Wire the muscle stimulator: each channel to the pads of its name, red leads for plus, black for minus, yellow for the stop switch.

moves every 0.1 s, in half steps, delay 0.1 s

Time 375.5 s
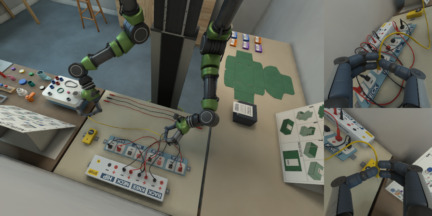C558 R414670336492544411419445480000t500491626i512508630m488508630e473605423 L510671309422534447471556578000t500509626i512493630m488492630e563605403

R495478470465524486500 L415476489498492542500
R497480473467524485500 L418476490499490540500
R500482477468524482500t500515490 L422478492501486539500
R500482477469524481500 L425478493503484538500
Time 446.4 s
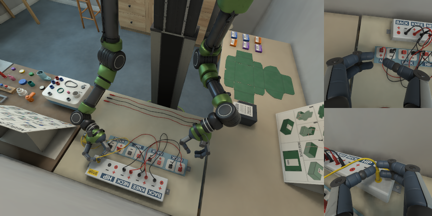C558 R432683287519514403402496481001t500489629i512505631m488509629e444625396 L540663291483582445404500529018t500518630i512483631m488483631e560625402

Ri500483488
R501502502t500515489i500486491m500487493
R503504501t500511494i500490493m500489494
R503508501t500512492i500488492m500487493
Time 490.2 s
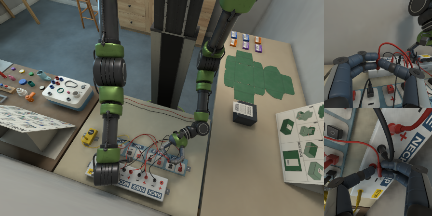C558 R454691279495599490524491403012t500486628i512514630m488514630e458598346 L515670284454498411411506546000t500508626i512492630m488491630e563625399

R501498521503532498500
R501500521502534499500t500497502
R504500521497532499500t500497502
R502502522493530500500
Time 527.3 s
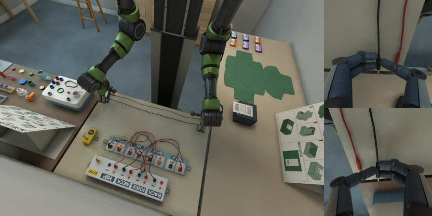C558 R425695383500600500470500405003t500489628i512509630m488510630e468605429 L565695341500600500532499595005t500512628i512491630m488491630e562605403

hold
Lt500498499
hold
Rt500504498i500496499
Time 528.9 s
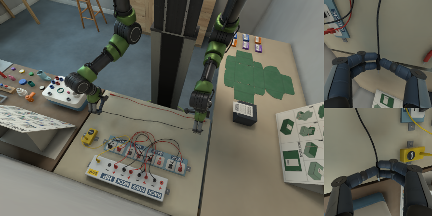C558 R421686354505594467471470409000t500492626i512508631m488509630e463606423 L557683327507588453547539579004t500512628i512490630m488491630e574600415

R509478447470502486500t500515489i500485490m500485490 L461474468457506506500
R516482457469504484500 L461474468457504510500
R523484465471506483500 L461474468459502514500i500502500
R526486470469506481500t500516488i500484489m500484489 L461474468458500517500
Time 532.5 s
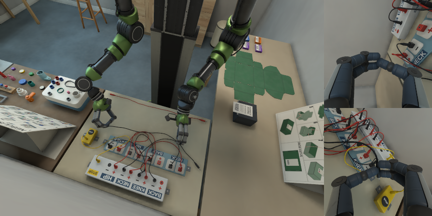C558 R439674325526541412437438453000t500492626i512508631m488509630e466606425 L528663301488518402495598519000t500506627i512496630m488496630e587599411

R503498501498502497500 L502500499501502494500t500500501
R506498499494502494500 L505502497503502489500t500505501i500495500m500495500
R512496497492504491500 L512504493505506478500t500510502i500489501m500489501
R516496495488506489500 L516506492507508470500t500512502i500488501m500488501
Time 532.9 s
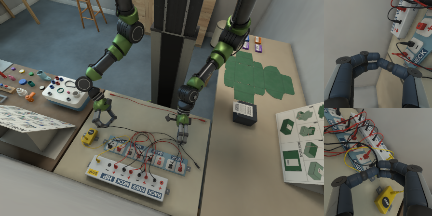C558 R439673325526539411435439455000t500492626i512508631m488509630e466606425 L528663301488520403499598520000t500508628i512494630m488494630e587599411

R520494494486508485500 L519506488510510463500t500508501
R525494494484510482500 L520508487512510462500i500496500m500496500
R526492493482512478500 L522508486515510460500
R528492492481512477500 L525510487518512461500
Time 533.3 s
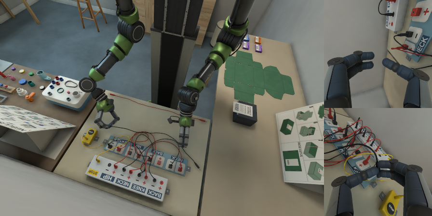C558 R442672324524531408429441462000t500492626i512508631m488509630e467605426 L531664299487526404518595524016t500517630i512484631m488484631e584600411

R530492491481512477500 L524510485521512461500
R531490490482510478500 L524510485522512463500
R534490490482510478500 L524510485523512465500
R534490490482510478500 L524510485525512465500
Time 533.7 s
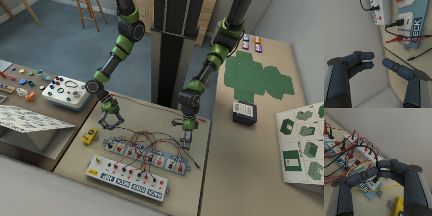C558 R448670321521515403418449474000t500492626i512508631m488509630e467605427 L535667297488542410544584533017t500518629i512484631m488484631e580601410

R536490489482512478500 L524510485526512467500
R538490488483512477500 L524510485530512469500
R539490487483510477500 L525512484532512473500
R541490486485510476500 L524516482533512474500
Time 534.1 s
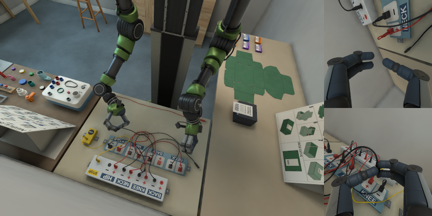C558 R453669319516504401411456484000t500492626i512508631m488509630e465605428 L539669294491555417560570540017t500518629i512484631m488484631e575603406

R539490483485510476500 L527522483536512478500
R538492478488512477500 L526524481537510479500
R535496473490514476500 L527526483540508482500
R534500467492516476500 L524524482540508484500
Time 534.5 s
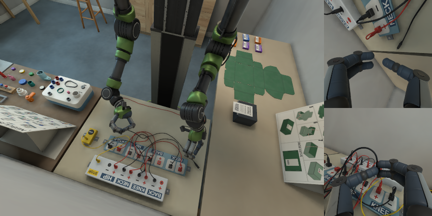C558 R461667316508493401405470495000t500492626i512508631m488509630e462606428 L544673291495574433572549549017t500518629i512484631m488484631e569605398

R530504465497516476500 L525524484541508486500
R528508461500518477500 L525522484542508488500
R523514457502518477500 L524522485544506491500
R520520457504520481500 L522520486543506494500
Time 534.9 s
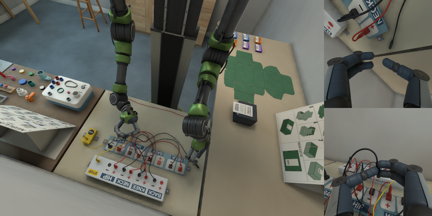C558 R465668309496490401401484505000t500492626i512508631m488509630e457606424 L549678289499589454578530555017t500518629i512484631m488484631e563607387

R514526458509520485500 L520520487545506496500
R507532462511518488500i500483488 L521518489546506497500
R501536468512514490500 L520516490544504498500
R498536475512512493500 L518514491542502500500
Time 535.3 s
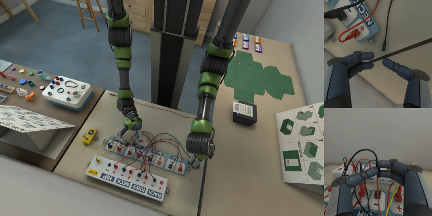C558 R467673302484496401402492516000t500492626i512508631m488509630e455607415 L552682287500598479581512557017t500518629i512484631m488484631e559606372

R498530482511508495500 L513512494535502499500
R499524491 L510506496525502498500
R501514497506502499500 L504502500
R500506500 L501500502504500500500
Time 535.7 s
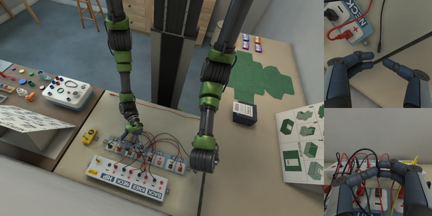C558 R467678298480502402402494520000t500492626i512508631m488509630e456607409 L554684286500600499582501558017t500518629i512484631m488484631e557604359

hold
hold
L500498500500500500500
R501500502 L500500500
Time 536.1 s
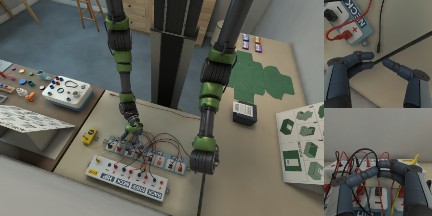C558 R467679298480503402402494520000t500492626i512508631m488509630e456607408 L554684286500600500582500558017t500518629i512484631m488484631e556603357

R501508502e501508497 L500508500e500508496
R501520502e501522497 L501520502e499522498
R501528502e501532497 L499528503e500532500
R499526503e500530500 L499526503e500530500
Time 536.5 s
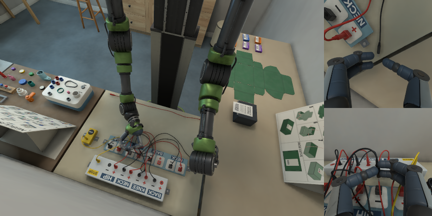C558 R467680298480503402402494520000t500492626i512508631m488509630e456608408 L554686286500600500582500558017t500518629i512484631m488484631e556604357

Re500518500
L501504502
hold
hold
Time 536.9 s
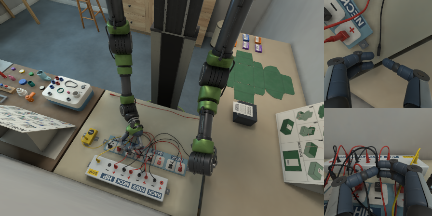C558 R467684298480503402402494520000t500492626i512508631m488509630e456612408 L554689286500600500582500558017t500518629i512484631m488484631e556608357

hold
hold
R500502500 L498502501
R500506500e500508496 L498506501e499508498
R501508502e501510497 L499508503e499510498
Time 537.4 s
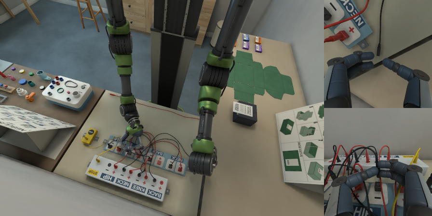C558 R467684298480503402402494520000t500492626i512508631m488509630e456612408 L554689286500600500582500558017t500518629i512484631m488484631e556608357

Re500510500 Le500510500
L501500502
hold
hold
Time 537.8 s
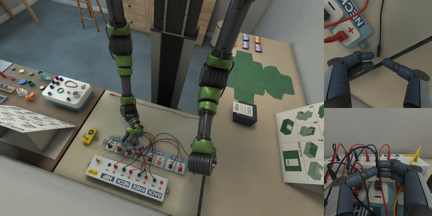C558 R467685298480503402402494520000t500492626i512508631m488509630e456613408 L554690286500600500582500558017t500518629i512484631m488484631e556609357

R500500507494500494500
R500500512489500490500
R499502510
R499504503
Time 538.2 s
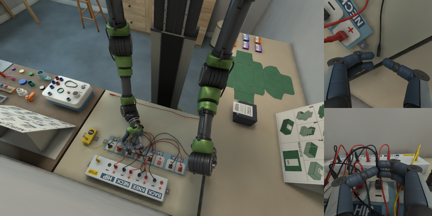C558 R467685299480501402402498520000t500492626i512508631m488509630e456613406 L554690286500600500582500558017t500518629i512484631m488484631e556609357

R499508494
R497510492
R500508496
R499508503
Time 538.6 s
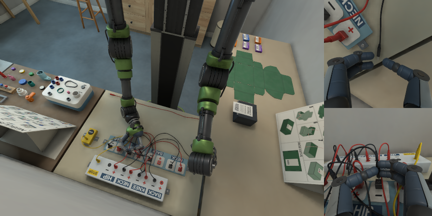C558 R467686298480499402402499520000t500492626i512508631m488509630e457612401 L554690286500600500582500558017t500518629i512484631m488484631e556609357

R500508504
R499508506
hold
R499504506
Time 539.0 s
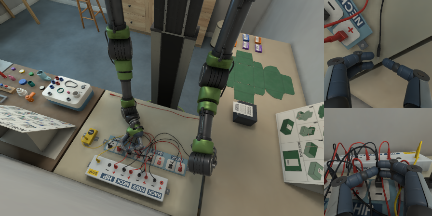C558 R467688299480499402402499520000t500492626i512508631m488509630e457612397 L555690286500600500582500558017t500518629i512484631m488484631e556609357

hold
R500502504500502500500
hold
hold
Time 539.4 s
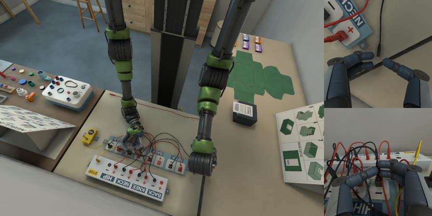C558 R467688299479499402402499521000t500492626i512508631m488509630e457612397 L554690286500600500582500558017t500518629i512484631m488484631e556609357

R498502504500500500500
hold
hold
hold
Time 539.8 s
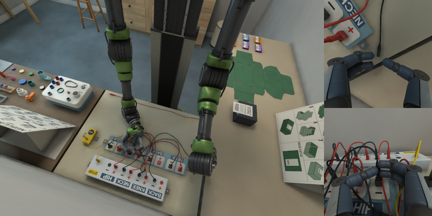C558 R467688299479499402402499521000t500492626i512508631m488509630e457611396 L554690286500600500582500558017t500518629i512484631m488484631e556609357

hold
R499500503i500484489
R501500502503500501500t500511492i500489492m500489492
R502498499511498498500t500500499i500500497m500499497
R500496500521498499500t500492503i500507499m500506500
R498492501528500496500t500490504i500509500m500507500
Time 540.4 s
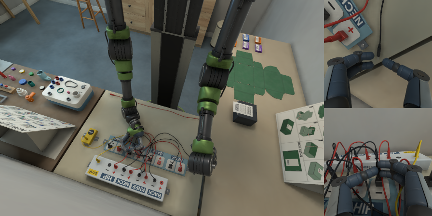C558 R467688299479501402402499521000t500492626i512508630m488510630e457612398 L554690286500600500582500558017t500518629i512484631m488484631e556609357

R498490501531500497500t500489505i500509501m500507501
R500490500531500497500t500494502i500504501
R497490499529500498500t500499501m500501501
R497492499521502499500t500501500
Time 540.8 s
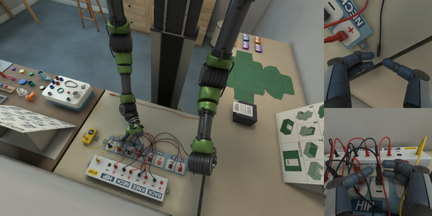C558 R467688299480518404402497520018t500481630i512517630m488517630e456613414 L554690286500600500582500558017t500518629i512484631m488484631e556609357

hold
hold
hold
hold
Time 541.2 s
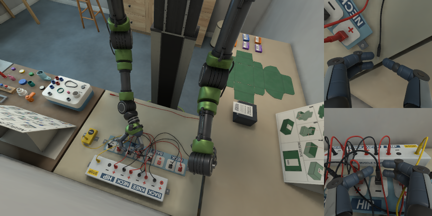C558 R467687298479527406402496520017t500482630i512517630m488516631e455613418 L554690286500600500582500558017t500518629i512484631m488484631e556609357

hold
hold
R500498504
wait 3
R503496517
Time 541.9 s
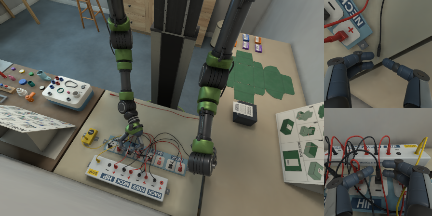C558 R467687299479527406402496520017t500482630i512517630m488516631e455613418 L554690286500600500582500558017t500518629i512484631m488484631e556609357

R506492529
R509492530
R511492517
R508496497
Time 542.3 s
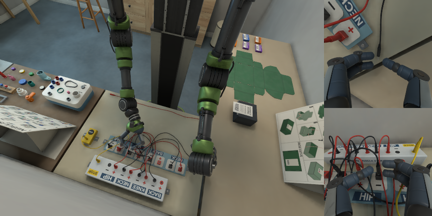C558 R468686302479527406402496520017t500482630i512517630m488516631e455613422 L554690286500600500582500558017t500518629i512484631m488484631e556609357

R502502485
R495506477
R493506478t500505500i500496500m500495500
R495504484i500495500
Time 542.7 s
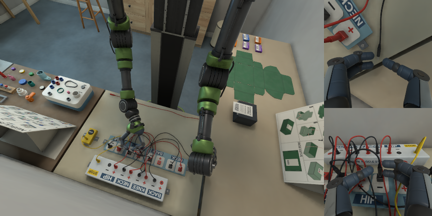C558 R468686300479527406402496520017t500482630i512517630m488516631e455613420 L554690286500600500582500558017t500518629i512484631m488484631e556609357

R494502494t500505500i500495500m500495500
R494500501t500505500i500495500m500499500
Rt500505500i500495500
R497498502t500505500i500495500m500501500
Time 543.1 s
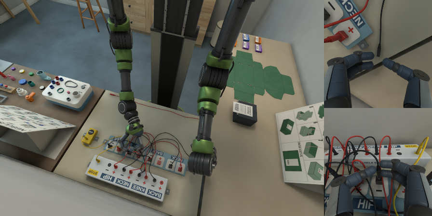C558 R467687298479527406402496520007t500488630i512512631m488512631e455613418 L554690286500600500582500558017t500518629i512484631m488484631e556609357

Rt500500499i500495500
Rt500503498i500498499m500497499
Rt500507495i500495497m500494497
Rt500512493i500493495m500491496
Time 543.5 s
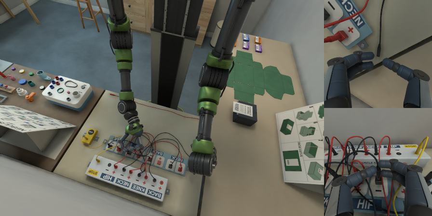C558 R467687298479527406402496520004t500489630i512509631m488512631e455613418 L554690286500600500582500558017t500518629i512484631m488484631e556609357

Rt500512492i500492495m500492496
hold
Rt500507496i500495497m500495498
hold
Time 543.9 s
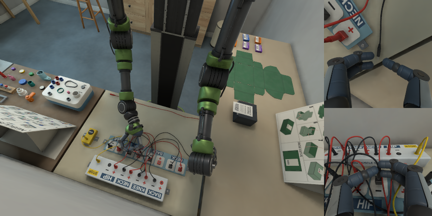C558 R467687298479527406402496520000t500492628i512508630m488510630e455613418 L554690286500600500582500558017t500518629i512484631m488484631e556609357

hold
R501500502t500503497i500497498m500497498
R503500501t500497499i500502499m500501499
R504500500t500493501i500505500m500504500
Rt500493501i500506500
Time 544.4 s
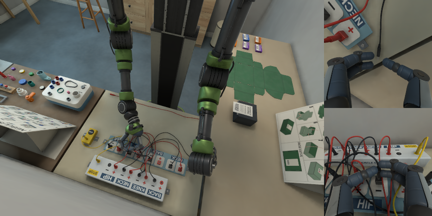C558 R467687298479527406402496520002t500491628i512509630m488511630e455613418 L554690286500600500582500558017t500518629i512484631m488484631e556609357

R502500499t500494502m500503501
R498502497t500504501i500496501m500497501
Rt500505500i500496500m500496500
R497500499i500495500m500495500
